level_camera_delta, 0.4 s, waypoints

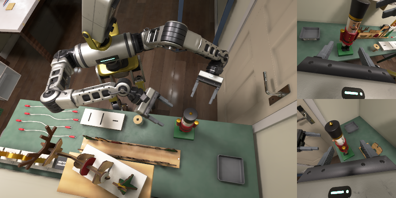R 5 662 227, 76 53 -38, -45 0 -89, 82. L 180 732 325, -42 42 -80, -89 0 46, 78. Base. Camera 941, -9 91 41, 100 10 0

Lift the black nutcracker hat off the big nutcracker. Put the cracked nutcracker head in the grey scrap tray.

R537480509493477480500 L464468448495512503500
